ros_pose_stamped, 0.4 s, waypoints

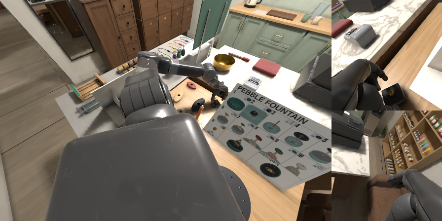R 584 -208 544, 0 0 -100, 100 0 0, 96, tips 15 -12 123, 21 106 124, 4 106 125, -13 107 122, -28 104 102. L 447 412 56, 0 -26 -97, -100 0 0, 37, tips 15 -11 125, 15 -82 126, 6 -44 74, -10 -40 66, -21 -39 59. Base. Head 75 56. Camera 10 70 605, 14 53 -83, 96 -26 0
right_pose: {position: {x: 0.5838, y: -0.2077, z: 0.5441}, orientation: {x: 0.707, y: 0.707, z: -0.001, w: 0.001}}
right_gripper: {position: 0.0960}
right_thumb: {thumb_x: 0.0149, thumb_y: -0.0120, thumb_z: 0.1231}
right_index: {index_x: 0.0211, index_y: 0.1056, index_z: 0.1242}
right_middle: {middle_x: 0.0039, middle_y: 0.1063, middle_z: 0.1253}
right_ring: {ring_x: -0.0125, ring_y: 0.1067, ring_z: 0.1216}
right_little: {little_x: -0.0281, little_y: 0.1044, little_z: 0.1022}
left_pose: {position: {x: 0.4467, y: 0.4119, z: 0.0560}, orientation: {x: 0.702, y: -0.701, z: 0.090, w: 0.092}}
left_gripper: {position: 0.0368}
left_thumb: {thumb_x: 0.0148, thumb_y: -0.0111, thumb_z: 0.1246}
left_index: {index_x: 0.0153, index_y: -0.0823, index_z: 0.1257}
left_middle: {middle_x: 0.0064, middle_y: -0.0437, middle_z: 0.0739}
left_ring: {ring_x: -0.0098, ring_y: -0.0401, ring_z: 0.0660}
left_little: {little_x: -0.0211, little_y: -0.0387, little_z: 0.0591}
base: {forward: 0.0000, left: 0.0000, turn_left: 0.000}
head: {pan: 1.305, tilt: 0.983}

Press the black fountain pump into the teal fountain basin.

right_pose: {position: {x: 0.5840, y: -0.2078, z: 0.5441}, orientation: {x: 0.707, y: 0.707, z: 0.000, w: 0.000}}
left_pose: {position: {x: 0.4463, y: 0.4118, z: 0.0264}, orientation: {x: 0.702, y: -0.701, z: 0.089, w: 0.092}}
left_gripper: {position: 0.0370}
left_thumb: {thumb_x: 0.0149, thumb_y: -0.0110, thumb_z: 0.1246}
left_index: {index_x: 0.0153, index_y: -0.0825, index_z: 0.1257}
left_middle: {middle_x: 0.0064, middle_y: -0.0436, middle_z: 0.0739}
left_ring: {ring_x: -0.0098, ring_y: -0.0402, ring_z: 0.0662}
left_little: {little_x: -0.0209, little_y: -0.0387, little_z: 0.0591}
base: {forward: 0.0001, left: 0.0000, turn_left: 0.000}
